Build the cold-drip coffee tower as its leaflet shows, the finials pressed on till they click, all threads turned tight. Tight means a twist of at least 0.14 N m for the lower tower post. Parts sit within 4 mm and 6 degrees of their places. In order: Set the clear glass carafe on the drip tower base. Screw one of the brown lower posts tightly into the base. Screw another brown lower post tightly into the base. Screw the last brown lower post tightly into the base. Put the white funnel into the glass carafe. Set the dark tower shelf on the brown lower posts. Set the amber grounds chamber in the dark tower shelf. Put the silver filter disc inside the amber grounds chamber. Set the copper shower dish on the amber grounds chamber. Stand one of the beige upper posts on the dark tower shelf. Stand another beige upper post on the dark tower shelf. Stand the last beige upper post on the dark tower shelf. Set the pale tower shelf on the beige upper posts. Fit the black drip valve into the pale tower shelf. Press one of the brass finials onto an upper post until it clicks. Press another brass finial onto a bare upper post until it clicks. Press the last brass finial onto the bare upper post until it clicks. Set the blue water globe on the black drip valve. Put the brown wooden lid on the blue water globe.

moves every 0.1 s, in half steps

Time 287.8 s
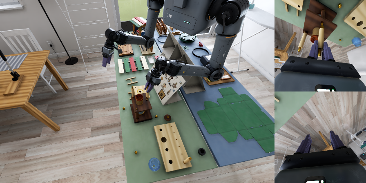C552 R434655435467591474481467408063e515647500 L510675386463591480549500413019e617647400

L499512502
L500512500
L500510500
L501510503502500501500
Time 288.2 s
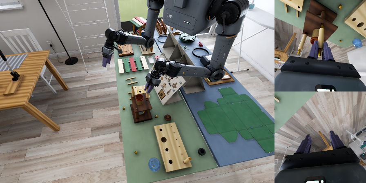C552 R434655435467591474481467408063e515647500 L510678386463591480549500413019e618647399

L502510501
L500512500
L498512499
L500510500
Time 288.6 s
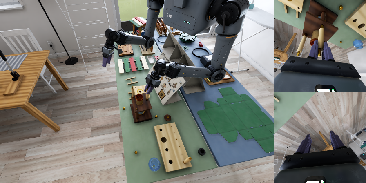C552 R434655435467591474481467408063e515647500 L510680387463591480549501413019e618646398

L500510500
L500510500
L500514500
L500500500
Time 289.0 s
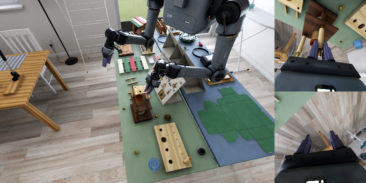C552 R434655435467591474481467408063e515647500 L510681386463591480549501413019e619646397

L500498500
hold
hold
hold
hold
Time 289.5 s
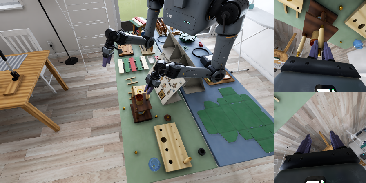C552 R434655435467591474481467408063e515647500 L510681386463591480549501413019e618646397

L500494500
L500490500
L500488500
L502490501
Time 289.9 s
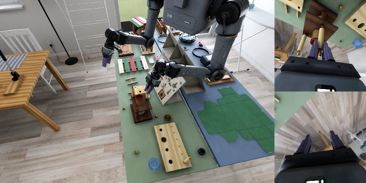C552 R434655435467591474481467408063e515647500 L510679386463591480549501413019e618647399

hold
L500498500
hold
hold
hold
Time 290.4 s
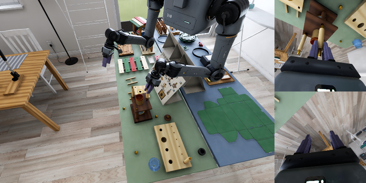C552 R434655435467591474481467408063e515647500 L510678386463591480549501413019e618647399

L500504500
L500506500
L500508500
L500510500
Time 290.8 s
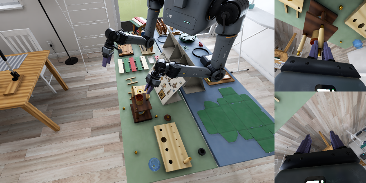C552 R434655435467591474481467408063e515647500 L510680387463591480549501413019e618647398

L500512500
L500510500
L497510501
L499514502
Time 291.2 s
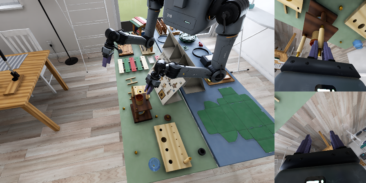C552 R434655435467591474481467408063e515647500 L510681386464591480549500413019e618646397

L500498500
hold
hold
hold
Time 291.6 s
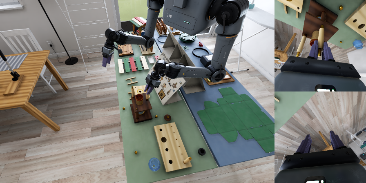C552 R434655435467591474481467408063e515647500 L510681386463591480549501413019e618646397

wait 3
L500502500
L500506500
L500508500
hold
hold
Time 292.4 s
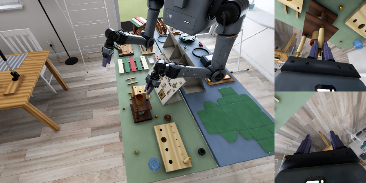C552 R434655435467591474481467408063e515647500 L510681386463591480549501413019e619646397

L500506500
L499506502
L502506501
L503506499500502500500
